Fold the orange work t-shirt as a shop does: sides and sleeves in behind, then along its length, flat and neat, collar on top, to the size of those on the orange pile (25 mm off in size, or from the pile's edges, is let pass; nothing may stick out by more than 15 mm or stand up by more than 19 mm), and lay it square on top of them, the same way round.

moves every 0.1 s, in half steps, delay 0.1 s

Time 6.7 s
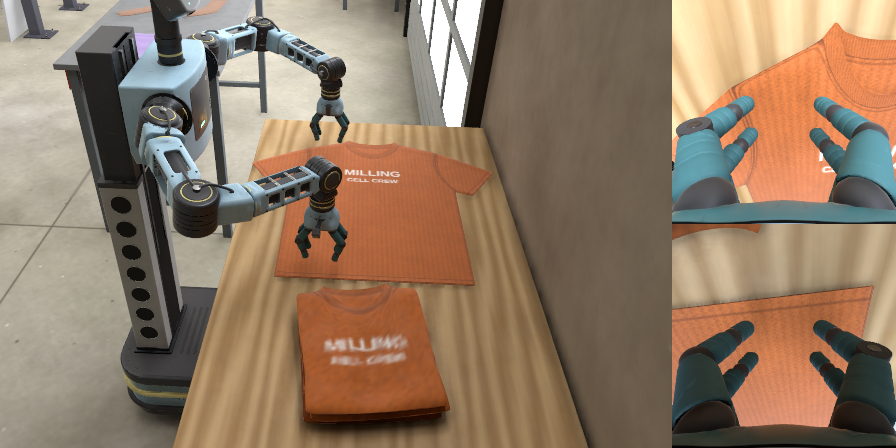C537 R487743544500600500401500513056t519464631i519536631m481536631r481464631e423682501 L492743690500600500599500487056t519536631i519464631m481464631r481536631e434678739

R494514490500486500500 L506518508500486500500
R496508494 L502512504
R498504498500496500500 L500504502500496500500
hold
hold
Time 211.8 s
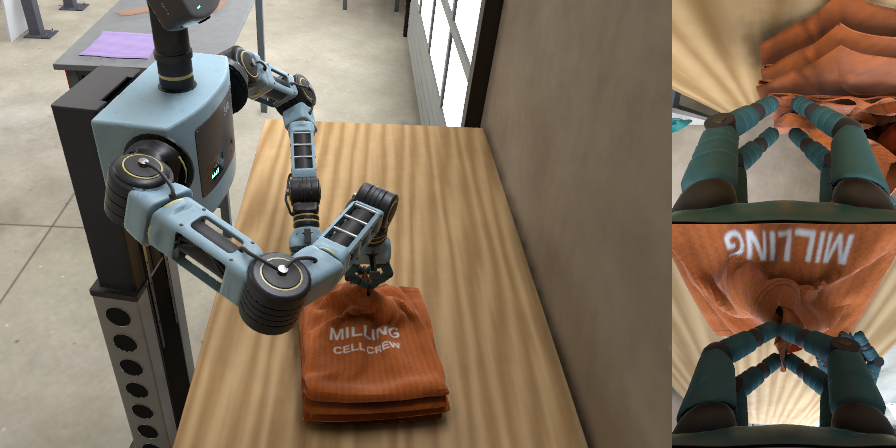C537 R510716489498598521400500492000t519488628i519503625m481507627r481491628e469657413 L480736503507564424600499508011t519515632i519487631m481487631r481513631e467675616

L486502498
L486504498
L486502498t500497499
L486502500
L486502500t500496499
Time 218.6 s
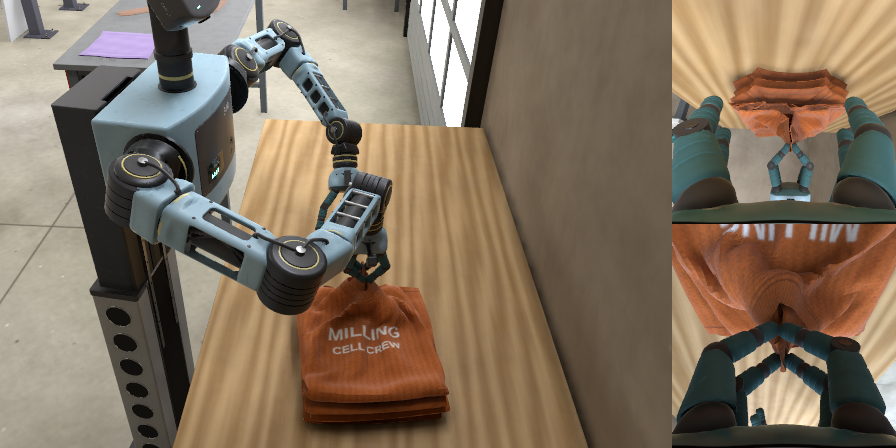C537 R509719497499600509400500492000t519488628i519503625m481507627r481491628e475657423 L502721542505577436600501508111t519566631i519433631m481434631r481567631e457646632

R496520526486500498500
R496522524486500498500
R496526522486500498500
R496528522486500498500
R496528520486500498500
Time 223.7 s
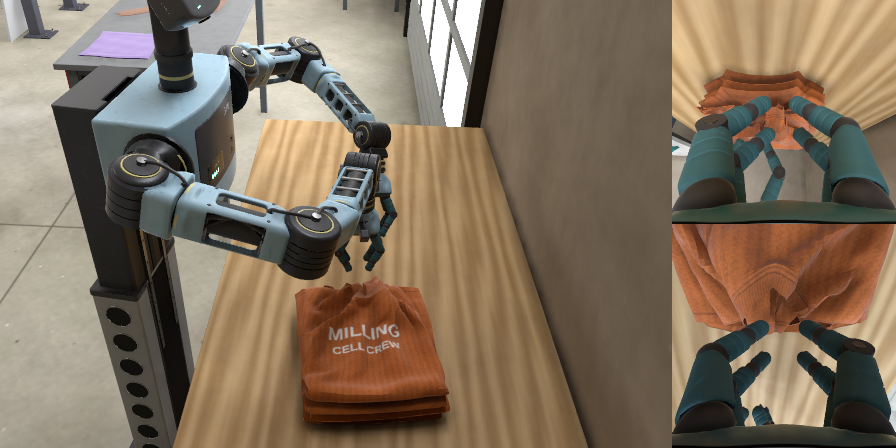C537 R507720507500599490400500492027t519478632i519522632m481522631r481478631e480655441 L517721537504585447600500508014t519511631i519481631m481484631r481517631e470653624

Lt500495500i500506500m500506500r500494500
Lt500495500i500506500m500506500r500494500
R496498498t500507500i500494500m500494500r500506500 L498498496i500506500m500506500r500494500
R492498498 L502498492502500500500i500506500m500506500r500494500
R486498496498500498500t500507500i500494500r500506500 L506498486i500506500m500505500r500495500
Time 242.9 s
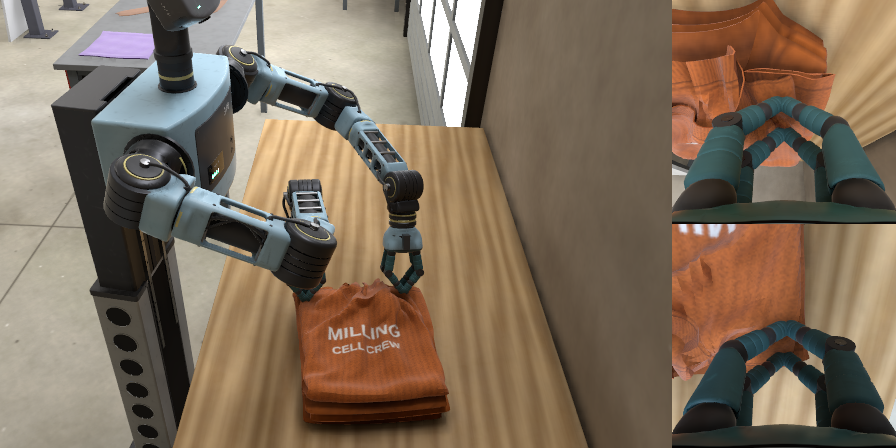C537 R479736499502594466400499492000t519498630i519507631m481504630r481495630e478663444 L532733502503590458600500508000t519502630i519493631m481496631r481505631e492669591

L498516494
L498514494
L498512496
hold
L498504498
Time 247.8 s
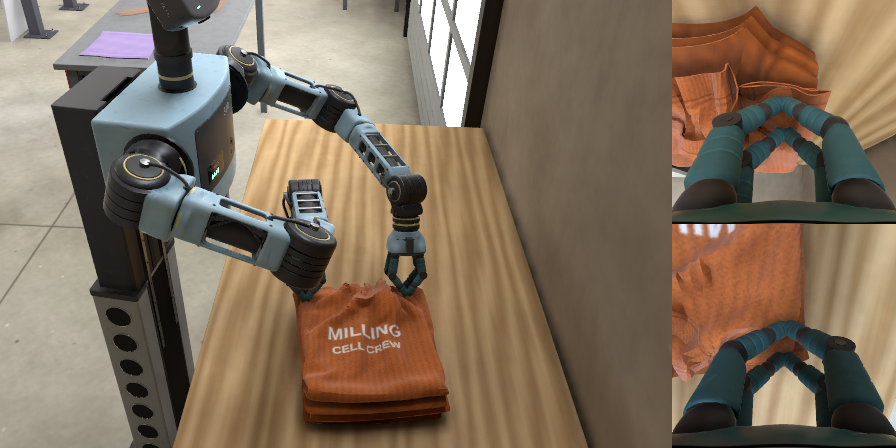C537 R479736499502594466400500492000t519498630i519507631m481504630r481495630e478663444 L534736504503590458600500508000t519502630i519493631m481496631r481505631e492670590

L506500498
L508502500
L508502498
L510502498
L510500498
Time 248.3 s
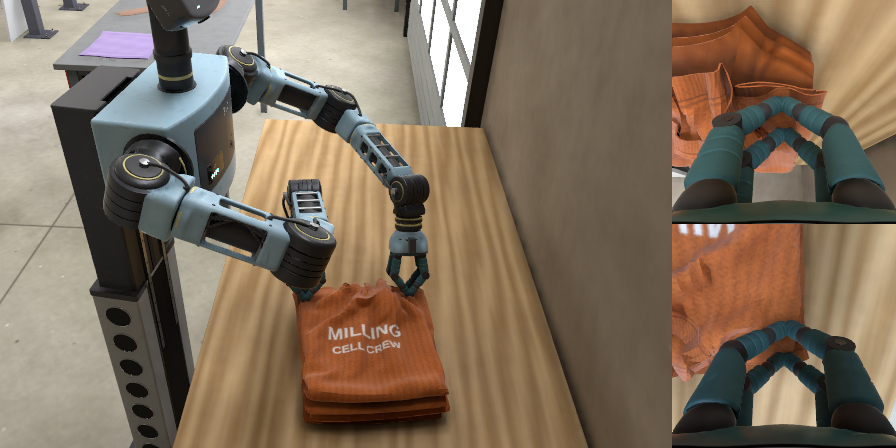C537 R478736499502594466400500492000t519498630i519507631m481504630r481495630e478663444 L535736504503591458600500508000t519502630i519493631m481496631r481505631e492670590

L510500498
L508502498
L506502498
L506502498
hold
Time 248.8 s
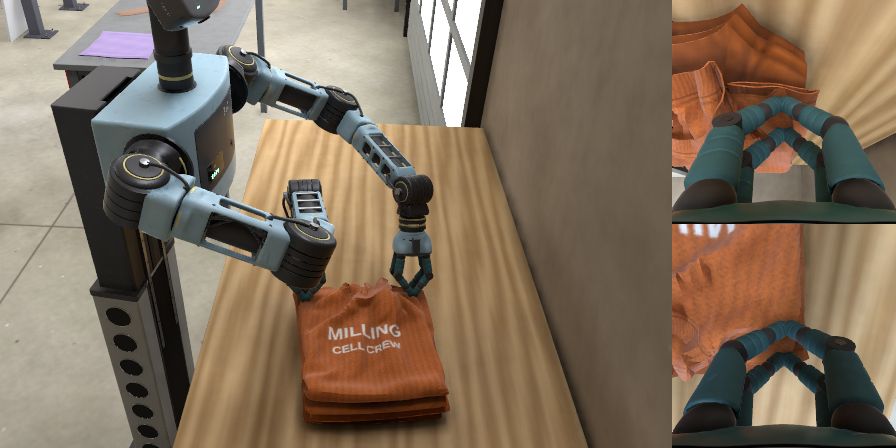C537 R479736499502594466400500492000t519498630i519507631m481504630r481495630e478663444 L537736504503591458600500508000t519502630i519493631m481496631r481505631e493670588

hold
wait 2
R498494500 L498496500
R498488500498500498500 L498492500
R500480500494500498500 L498484500498500500500
R500476502492500498500 L498478502496500500500
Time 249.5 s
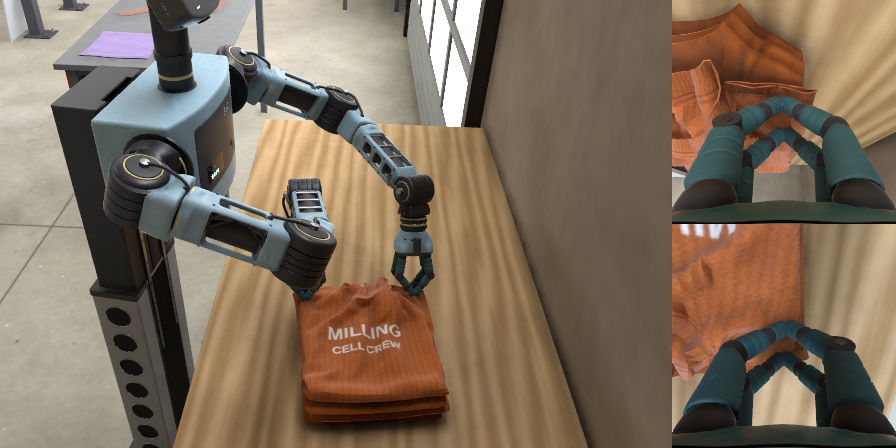C537 R479735499502594466400500492000t519498630i519507631m481504630r481495630e478663444 L538736504503591458600500508000t519502630i519493631m481496631r481505631e493670588

R504480506492500500500 L498478504
R508486510492500500500 L496484506496500498500
R518492514490500500500 L488490506496500498500
R526494518490500498500 L482494510494500500500
R530494520490500498500 L476496512
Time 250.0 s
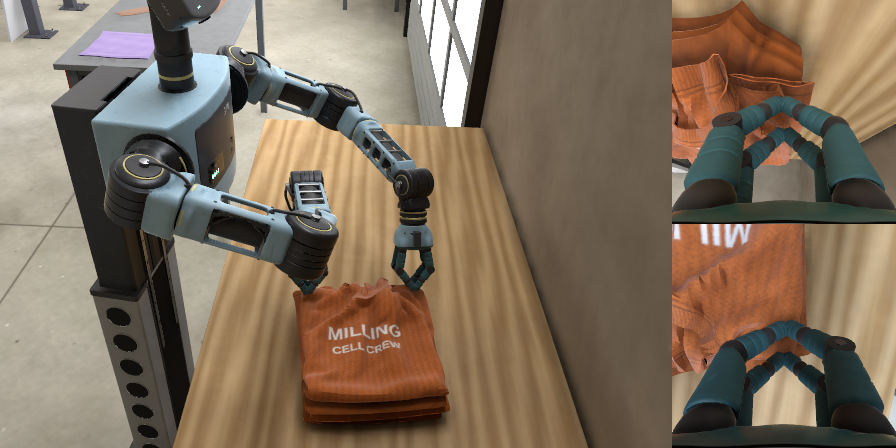C537 R480732501503592461400500492000t519498630i519507631m481504630r481495630e479661449 L538732505504589455600500508000t519502630i519493631m481496631r481505631e492669591

R532496520492500498500t500527480 L472498512494500500500
R530500516492500498500 L472500510
R526504512492500498500 L474502506496500500500t500473480
R520512508492500498500 L480508504496500500500
R516518504492498498500 L484514502
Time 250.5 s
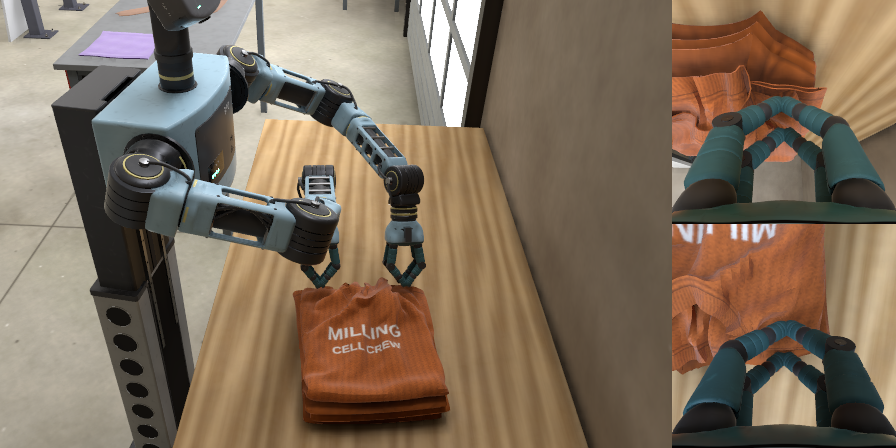C537 R487732505503589454400500493000t519498630i519507631m481504630r481495630e479661457 L533732507504588452600500508000t519502630i519493631m481496631r481505631e490669596

R512520502494498498500 L490516500496500500500
R508518502494500498500 L492514500
R504512500 L494510498t500472480
hold
Rt500529479
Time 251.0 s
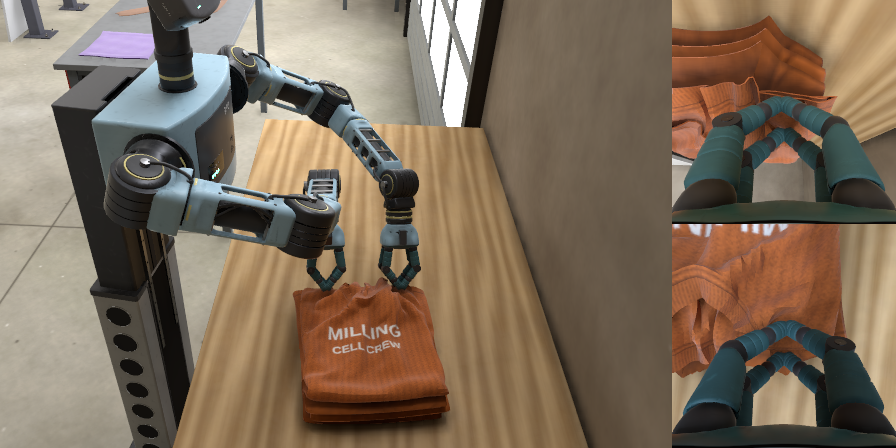C537 R490735506504586450400500492000t519498630i519507631m481504630r481495630e478662462 L531735507504587450600500508000t519502630i519493631m481496631r481505631e488670597

hold
hold
R498502498
R498504498 L496500496
R498506498 L496502494
R498506496 L494504494
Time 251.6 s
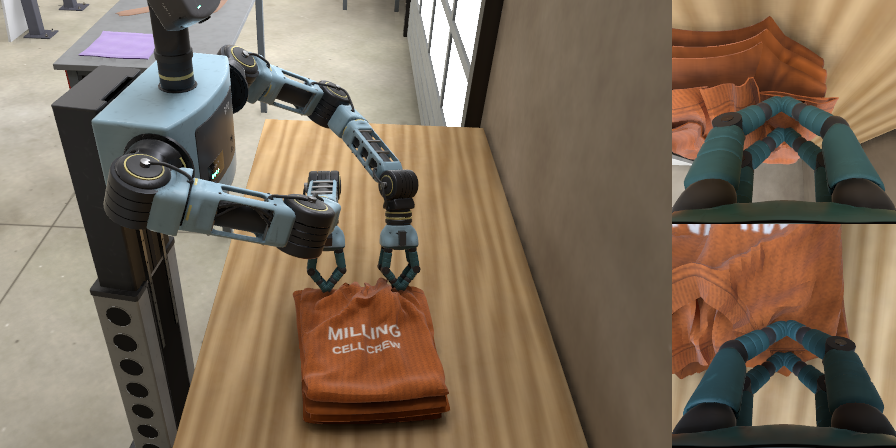C537 R490736505504586450400500492000t519498630i519507631m481504630r481495630e478662462 L531736507504587450600500508000t519502630i519493631m481496631r481505631e488670597

R498506496 L494504494
R498506496 L494504494
hold
hold
L498500498
hold
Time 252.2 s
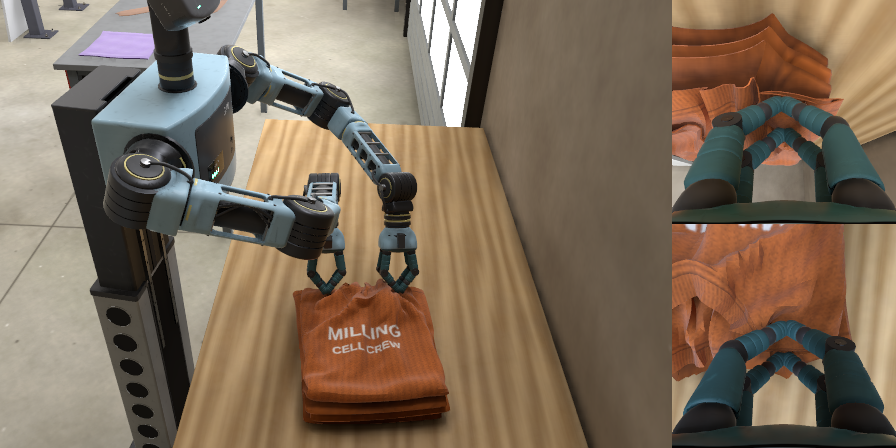C537 R490737505504586450400500492000t519498630i519507631m481504630r481495630e477663462 L530737506504587450600500508000t519502630i519493631m481496631r481505631e488671597

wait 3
L498500498
L498502498
hold
L498504498
R500502498 L496504498
R502502498 L494502498
R504500498 L490502498
R506500498 L488502498
R508500498 L488502498
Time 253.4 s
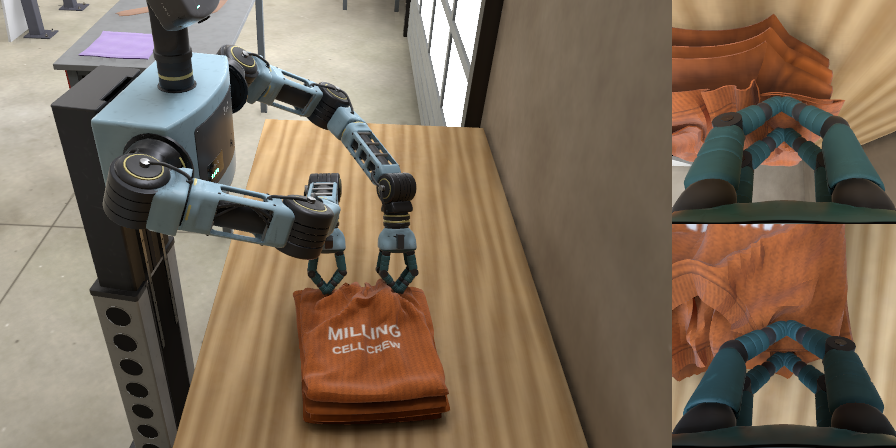C537 R490737505504586450400500492000t519498630i519507631m481504630r481495630e477663462 L530737506504587450600500508000t519502630i519493631m481496631r481505631e488671597

R508502500 L486502498
R508500500 L486502498
R508500500 L486504498
R508500498 L488504498
R506502498 L488502498
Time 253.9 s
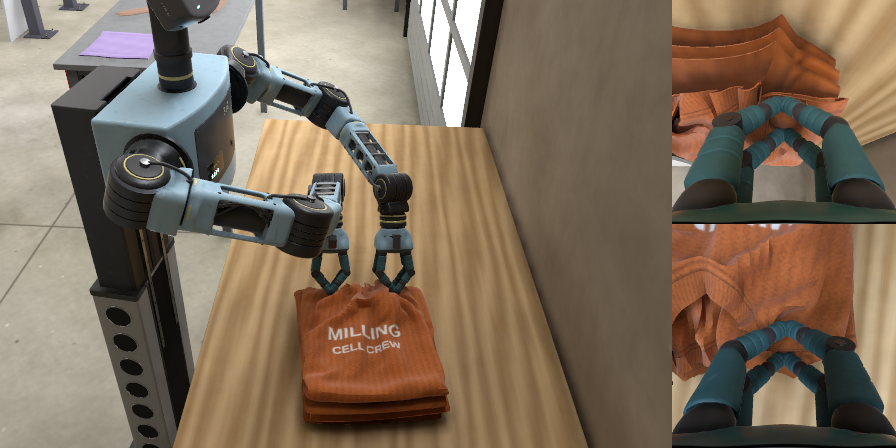C537 R492737505504586450400500493000t519498630i519507631m481504630r481495630e477663462 L528737506504587450600500508000t519502630i519493631m481496631r481505631e488671597

hold
hold
hold
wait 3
R498496498 L498498498
R498492498502500500500 L498494498502500500500
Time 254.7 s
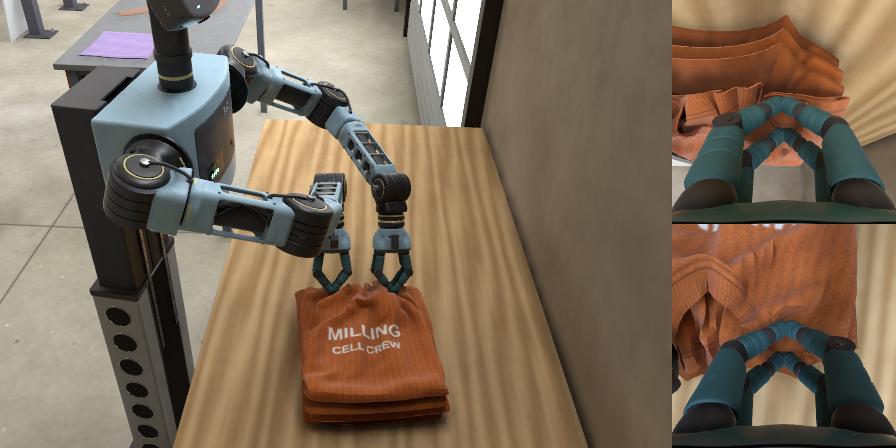C537 R493737505504586450400500492000t519498630i519507631m481504630r481495630e477663463 L527737506504587450600500508000t519502630i519493631m481496631r481505631e487671598

R498484498 L498486500
R498478496504498500500 L500480500504500500500
R498476496504498500500 L500478500
R498478494504500500500 L500478498504500500500
R500482488504500500500 L500480492504500500500
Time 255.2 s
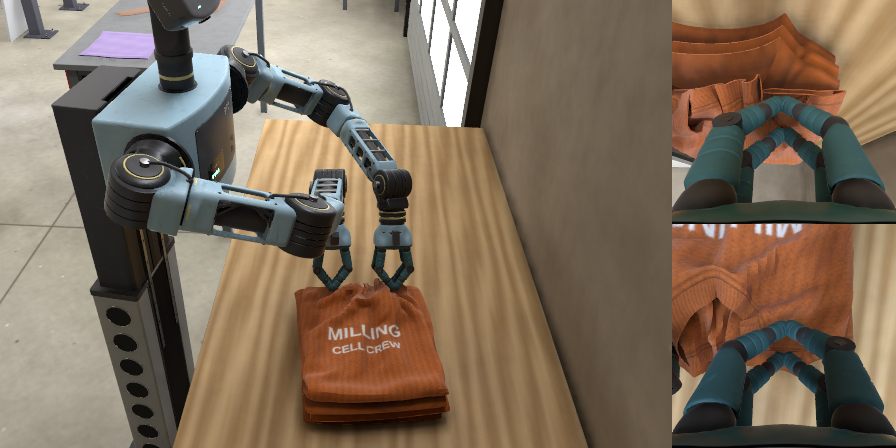C537 R493734505505588452400500491000t519498630i519507631m481504630r481495630e478661461 L527734506504588452600500508000t519502630i519493631m481496631r481505631e488670598

R500484482506500502500 L500484484506500500500
R500486474 L500488478
R500490472506500500500 L500492474506500500500
R502498474504500500500t500527480 L498500476
R502508478504500500500 L494508478504500500500t499473480
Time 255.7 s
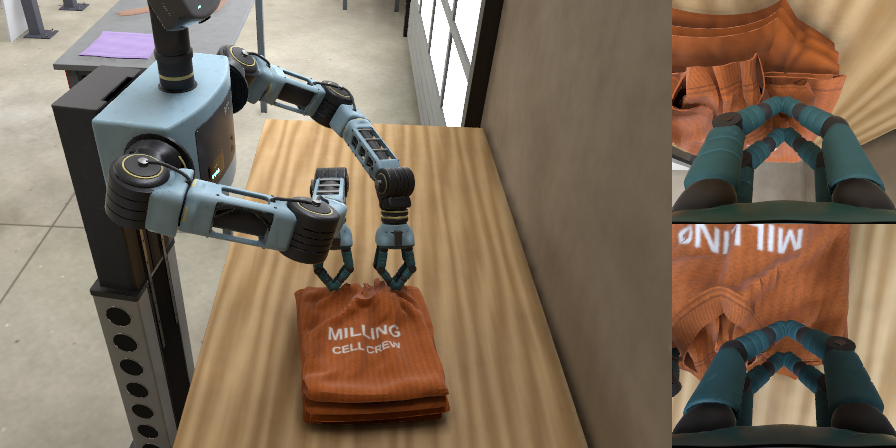C537 R494731501504590456400500491000t519498630i519507631m481504630r481495630e480659453 L528732502504589455600500508000t519502630i519493631m481496631r481505631e490669594

R502516484504500502500 L494514486504500500500t499472480
R500518490 L494518492504500500500
R500518496504500500500t500529479 L496516496504500500500
R500514498 L496514496
L496508498
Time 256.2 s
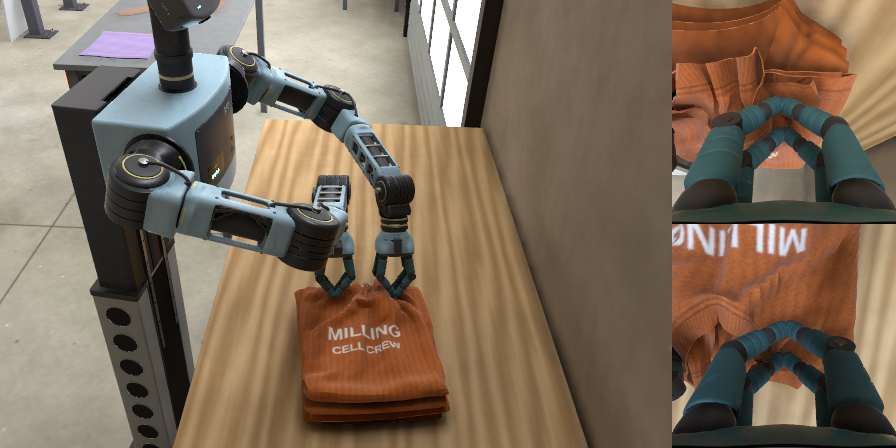C537 R495734499503590458400500491000t519498630i519507631m481504630r481495630e480660451 L527735501503590457600500508000t518502630i519493631m481496631r481505631e491671591

hold
R498500498
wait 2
R498502498 L498500498
hold
R494502498 L500500498
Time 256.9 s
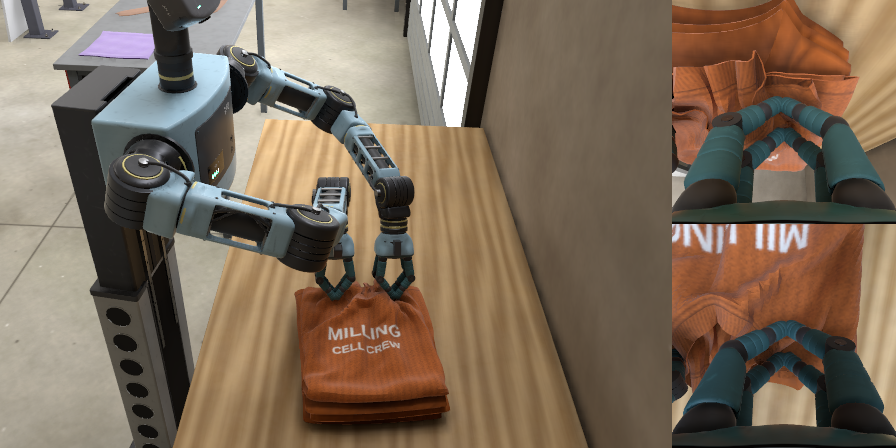C537 R495735499504591458400500492000t519498630i519507631m481504630r481495630e479660451 L527735501503590458600500508000t518502630i519493631m481496631r481505631e491671591

R492502500 L502500500
R488500500 L506500502
R486500500 L510500502
R482500500 L512500502
R482500500 L512500502
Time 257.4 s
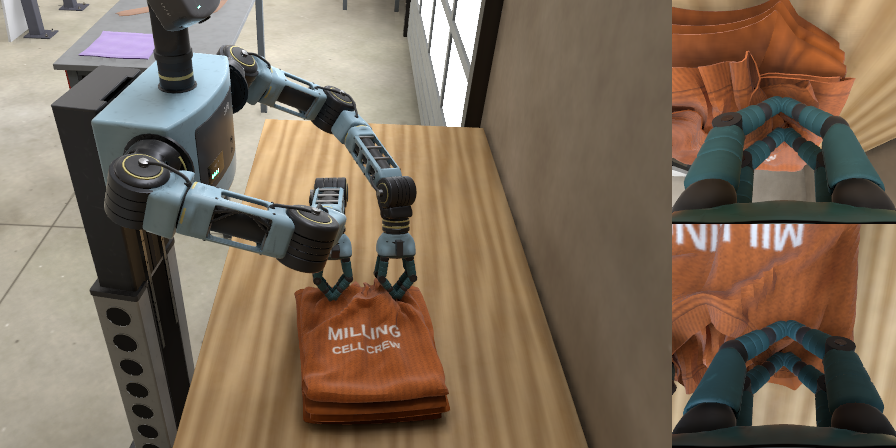C537 R493736499504591458400500491000t519498630i519507631m481504630r481495630e479661451 L528736501503590457600500508000t518502630i519493631m481496631r481505631e491671591

R482500500 L512500504
R482498500 L512500504
R482498502 L512498504
R482500502 L512498502
R484500500 L510498502
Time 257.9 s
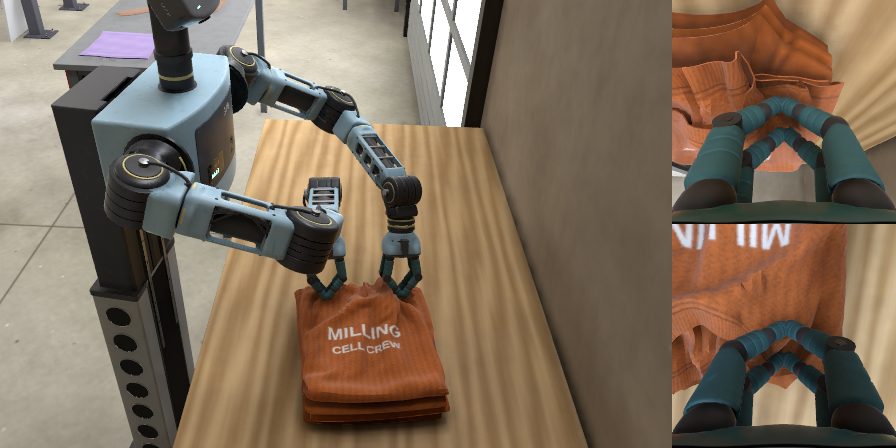C537 R490736499504591458400500491000t519498630i519507631m481504630r481495630e479661451 L531736502503590457600500508000t518502630i519493631m481496631r481505631e492671590

R488500500 L508500502
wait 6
L498500498
hold
hold
hold
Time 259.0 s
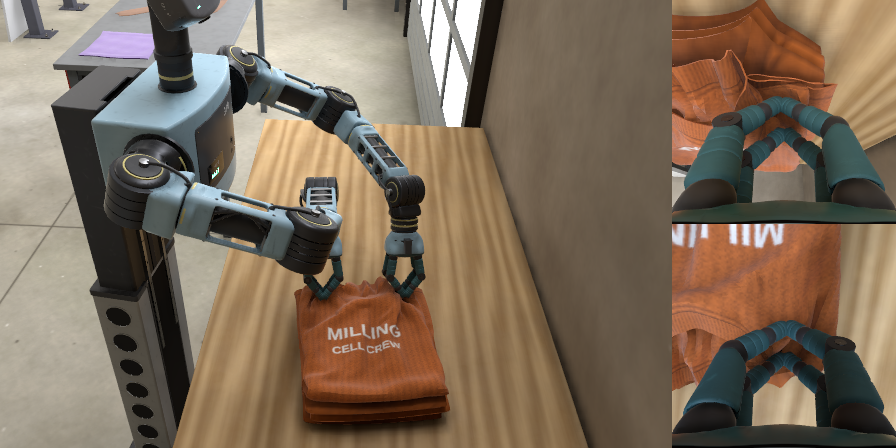C537 R488736500504591458400500491000t519498630i519507631m481504630r481495630e479661451 L533736502503590458600500508000t518502630i519493631m481496631r481505631e492671590

R496500498
R494500498 L500498500
R492500500 L502498500
R490498500 L504498502
R488498500 L506500502
R486500500 L506500502
R484500500 L508500502
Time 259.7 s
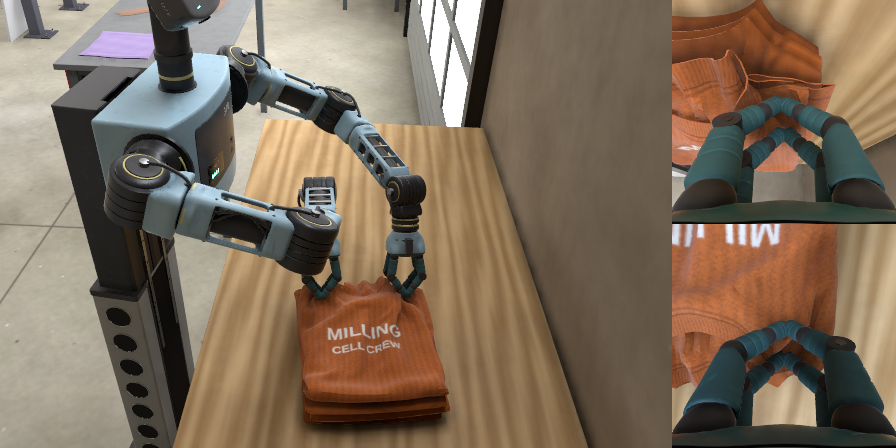C537 R487736500504591458400500492000t519498630i519507631m481504630r481495630e479662451 L534736503503590458600500508000t518502630i519493631m481496631r481505631e492670590

R484500500 L508500502
R484498500 L508498502
R484500500 L508498502
R486500500 L508498502
R486500500 L506500502
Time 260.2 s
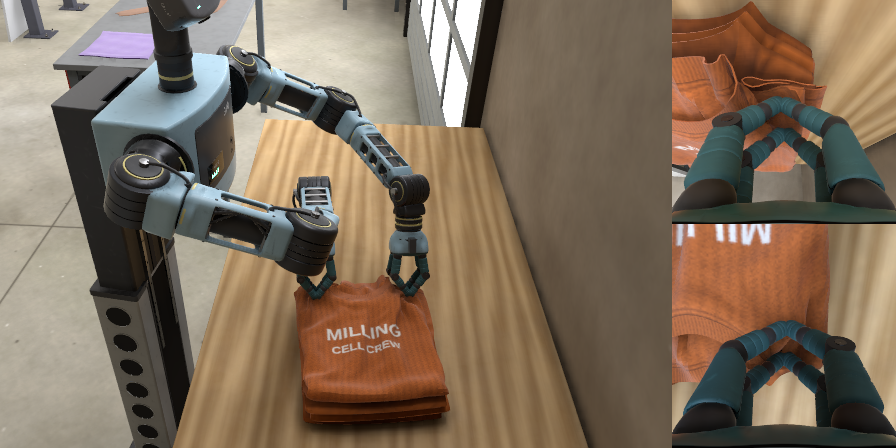C537 R484736500504591458400500492000t519498630i519507631m481504630r481495630e479662451 L536736503503590458600500508000t518502630i519493631m481496631r481505631e492670589

L504500500
hold
hold
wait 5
R496500500 L500500500
L502500500
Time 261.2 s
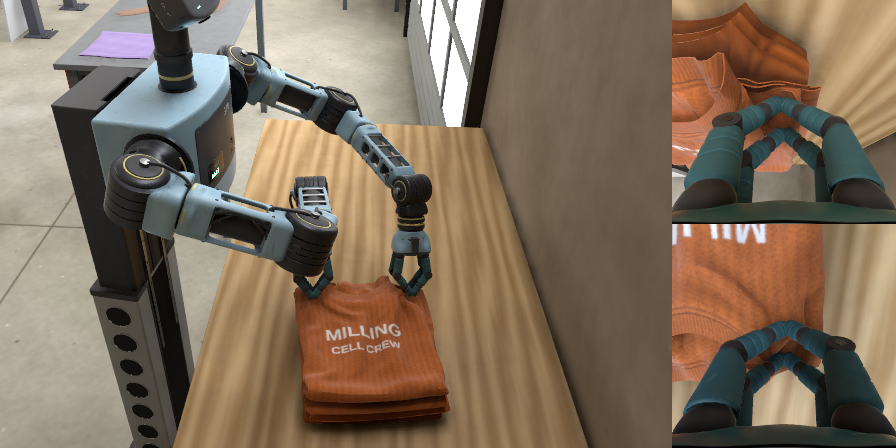C537 R483736500504591458400500491000t519498630i519507631m481504630r481495630e479662451 L537736504503590458600500508000t518502630i519493631m481496631r481505631e492670589

L506498500
R496498500 L508498502
L508500502
R496498502 L508500502
L508500500
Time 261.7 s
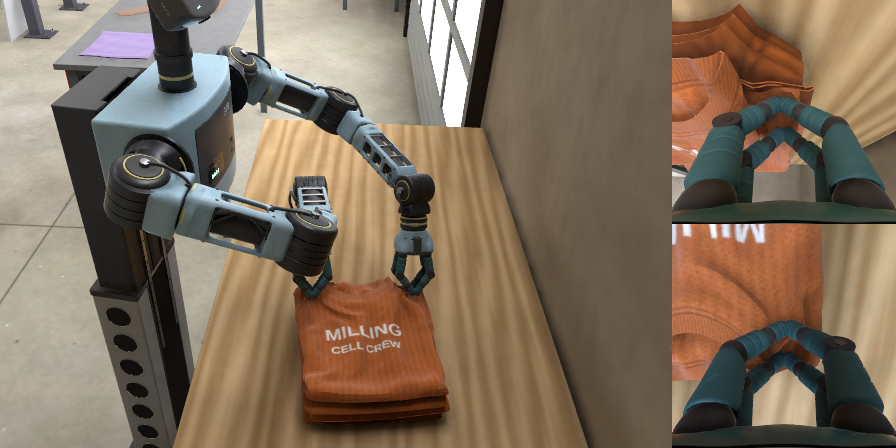C537 R482736500504591458400500491000t519498630i519507631m481504630r481495630e479662451 L538736504503590457600500508000t518502630i519493631m481496631r481505631e493670588

R496500502 L508498500
L506500500
L504500500
L502500500
hold
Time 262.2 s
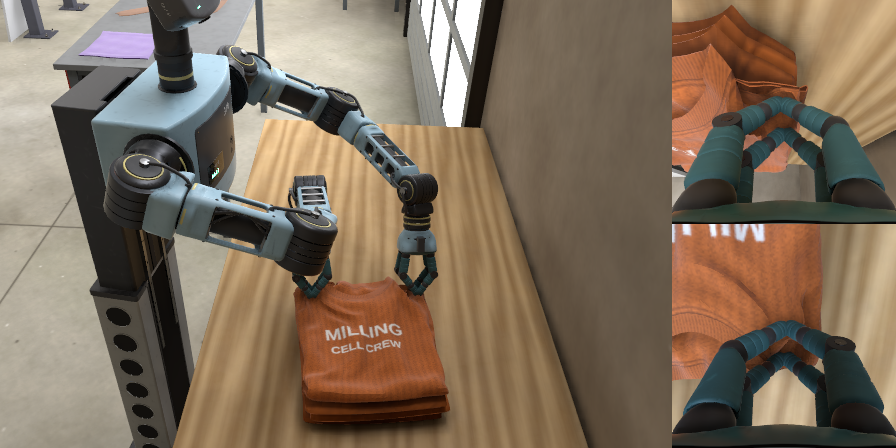C537 R482736501504591458400500492000t519498630i519507631m481504630r481495630e479663451 L540736504503590458600500508000t518502630i519493631m481496631r481505631e493670588

hold
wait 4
R498494498502500500500 L498488500
R498490498 L498478500t501484490i500530479m500529479r500470479
R498482498504500500500 L498466500496500498500t500520506i500491503m500490503r500510503
R498476498506500500500 L496458502494500498500t500551504i500452503m500449503r500550503
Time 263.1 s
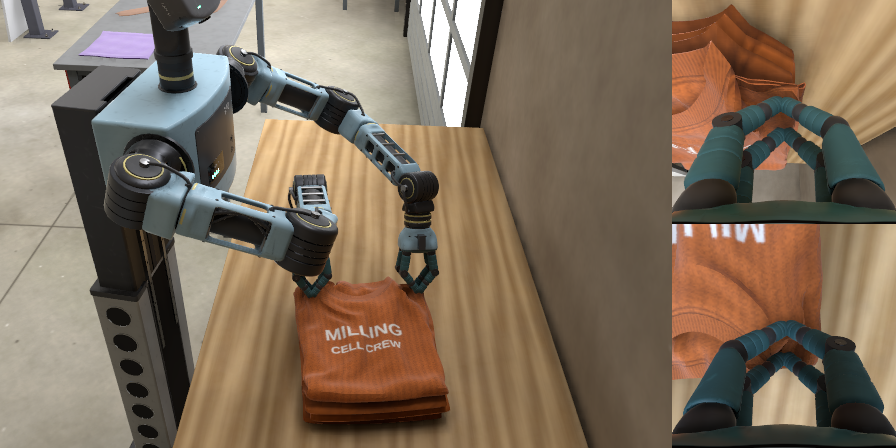C537 R482735501504591459400500491000t519498630i519507631m481504630r481495630e479662451 L540734505503590457600500508000t519503630i519493631m481496631r481505631e493670588

R496470500508500500500 L490454514492500500500t500558501i500444500m500442500r500558500
R496466498508500500500 L484456528492500500500t500545496
R496466492510500502500 L473462550490500500500i500474495r500526495
R496468486510500502500 L463466566490500500500
R496472478510500502500 L455474575490502500500
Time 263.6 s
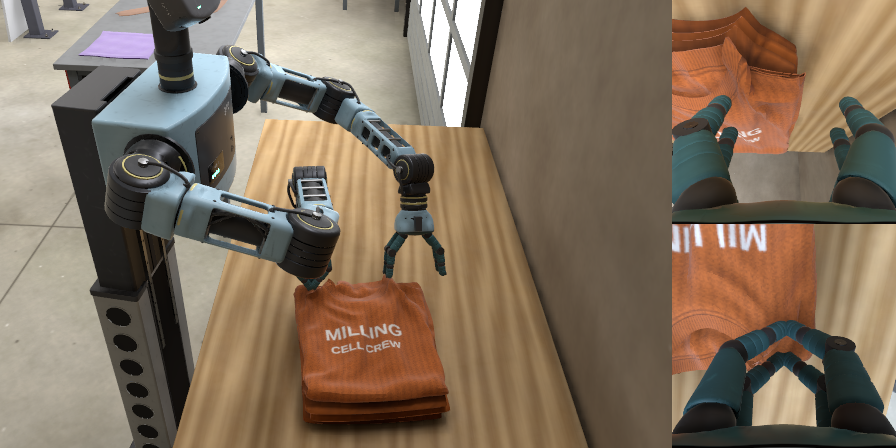C537 R482729500503593464400500491000t519498630i519507631m481504630r481495630e480660447 L538725510505588452600499508106t518562631i519440632m481439632r481561632e491667596

R496472472510500500500t500527480 L451482575490502500500
R496474464508500500500 L449490569490502500500
R496476460508500500500 L449496561490500500500
R496478460510500502500 L445500555490500500500
R496478462510500502500 L443500553490500500500
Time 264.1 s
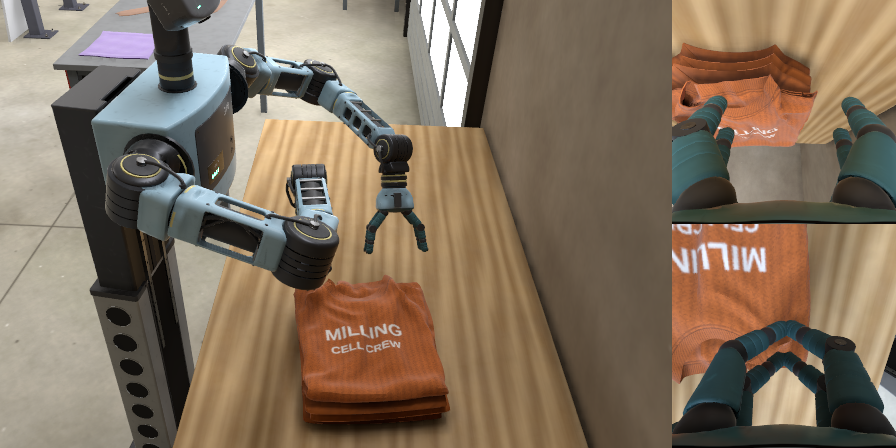C537 R481723494503596471400501491000t519498630i519507631m481504630r481495630e479656436 L528722525505584446600499508110t518563631i519437631m481437631r481563632e480663613

R498480464510500502500 L439500551490500500500
R502480466508502502500 L435500549490502500500
R506482466508502502500 L433500547490502502500
R508482466508500500500 L431500545490502502500
R510484466508500500500 L436500539492500502500
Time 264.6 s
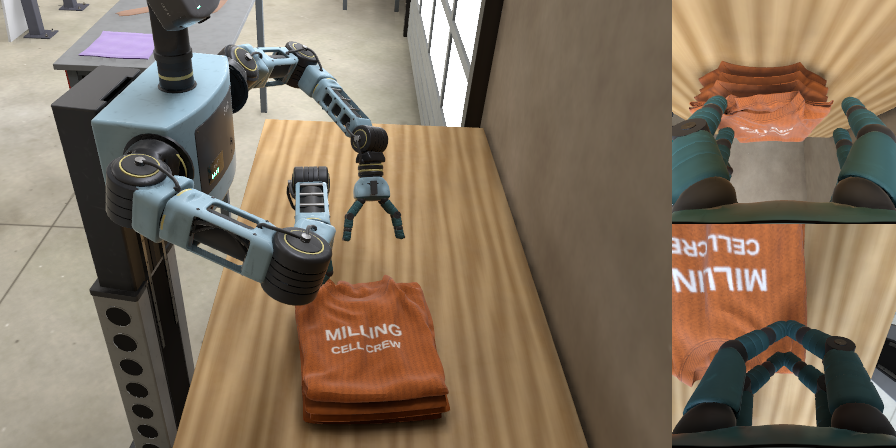C537 R482719487502598478400500492000t519498630i519507631m481504630r481495630e476654425 L515722535505580440600499508110t518563631i519437631m481437631r481563632e468657624

R510486470508500500500 L440500533492500500500
R508490476 L452500523
R506494482504500500500 L462500516
L476500508
R500498494502500500500 L488500504
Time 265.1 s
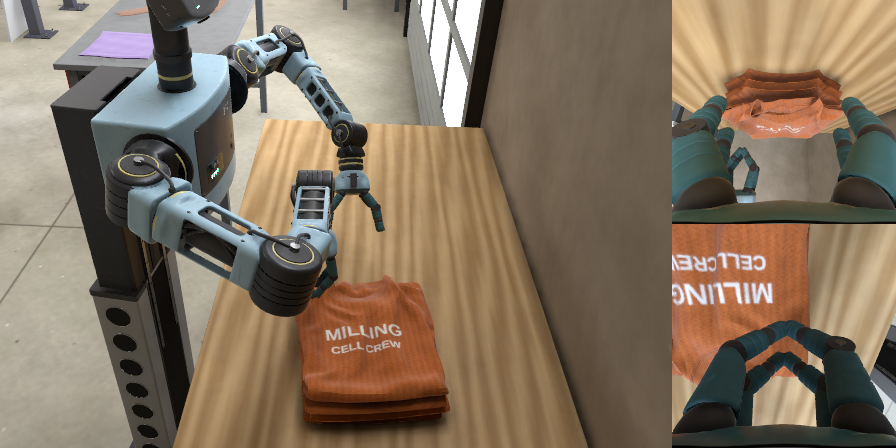C537 R484717483502598482400500492000t519498630i519507631m481504630r481495630e473652418 L505722541506577437600499508110t518563631i519437631m481437631r481563631e459649631

hold
L498498500498500500500
R498500498
hold
hold
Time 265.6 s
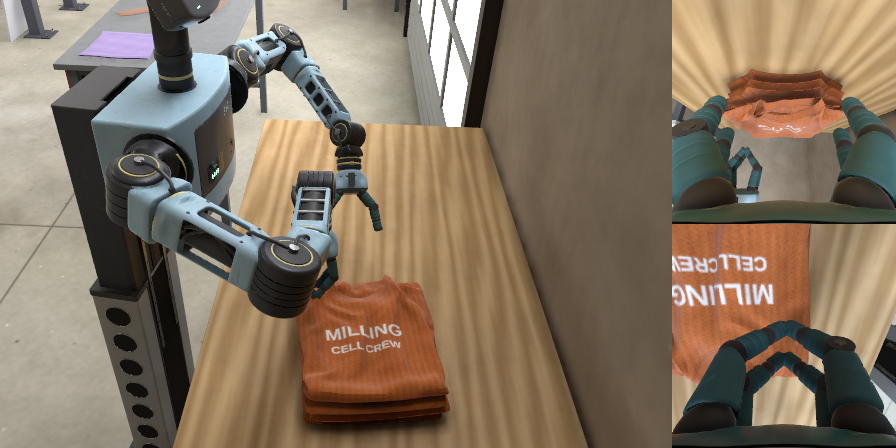C537 R484717482501599483400500492000t519498630i519507631m481504630r481495630e473652417 L504722542505576436600500508110t518563631i519437631m481437631r481563631e458648631

hold
R504500494
R512500488502500500500
R524502480504500500500
R534504472506500500500
R540510466506500500500
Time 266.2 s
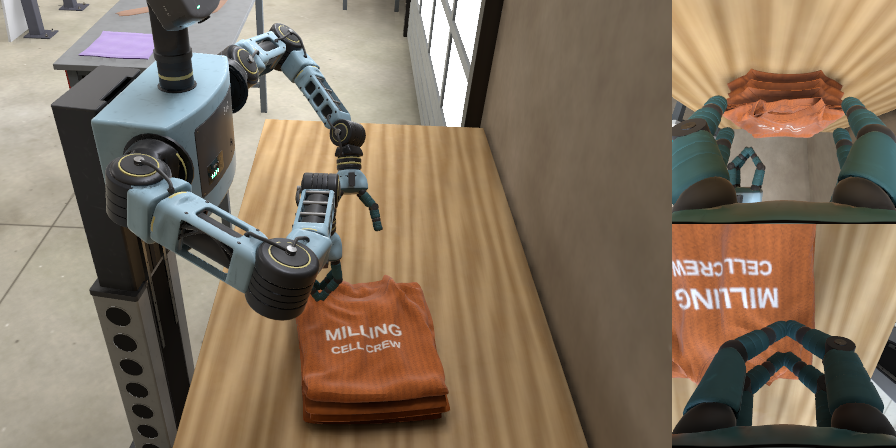C537 R487717480501599484400500492000t519498630i519507631m481504630r481495630e472651415 L505722542505576436600500508110t518563631i519437631m481437631r481563631e458648631

R544514465508500500500
R544518467508500500500
R542520467508500500500
R540522466508500500500
R536526468508500498500
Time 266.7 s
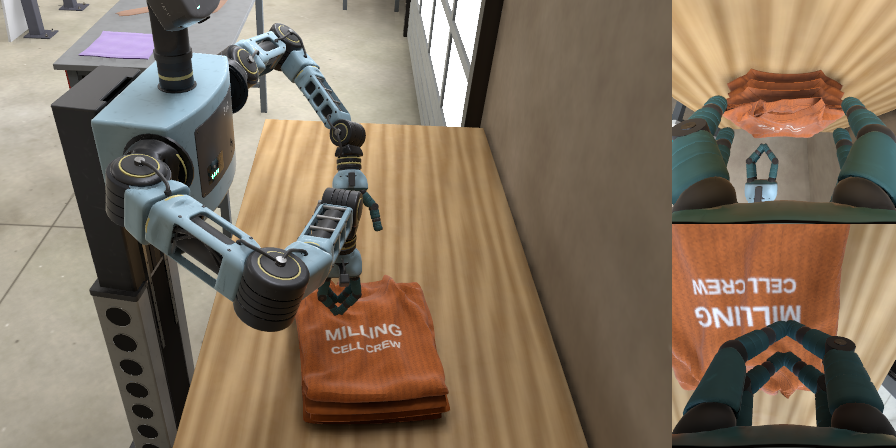C537 R496721474500599490400499492000t519498630i519507631m481504630r481495630e468652410 L505722542506576436600500508110t518563631i519437631m481437631r481563631e458648631

R534528470508500498500
R532532470508500498500
R530538472508500500500
R526544474508500500500
R518546482508500500500
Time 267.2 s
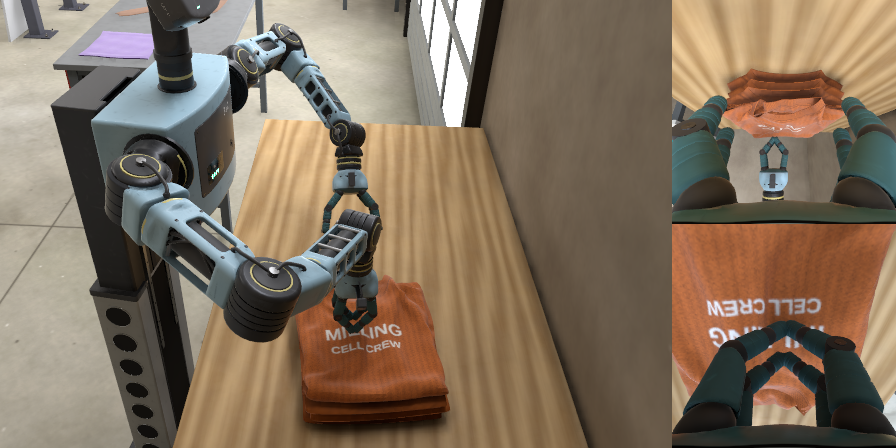C537 R504727468500600495400499492000t519498630i519507631m481504630r481495630e465654407 L504722542506576436600500508110t518563631i519437631m481437631r481563631e458648631

R510546488508500500500
R502538494506500498500
R498530498504500498500
Rt500529479
R498508500
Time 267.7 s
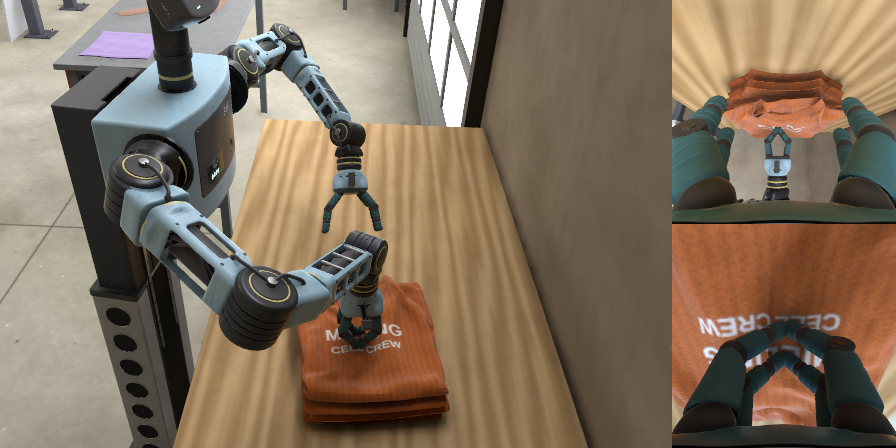C537 R506736466500600500400500492000t519498630i519507631m481504630r481495630e464658407 L504722542506576436600500508110t518563631i519437631m481437631r481563631e458648631

hold
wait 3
R498502498
R498504498
R498506498
hold
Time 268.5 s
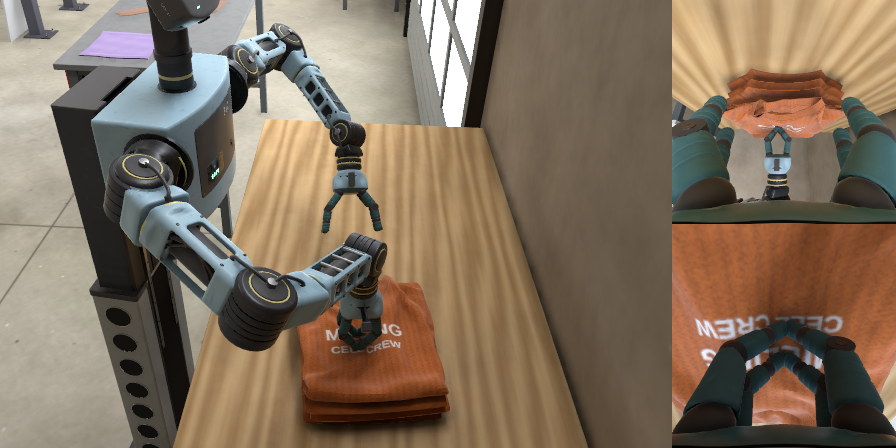C537 R506737466500600500400500492000t519498630i519507631m481504630r481495630e464658407 L504722542505576436600500508110t518563631i519437631m481437631r481563631e458648631

R498504500
R498504500
R498506500
hold
hold
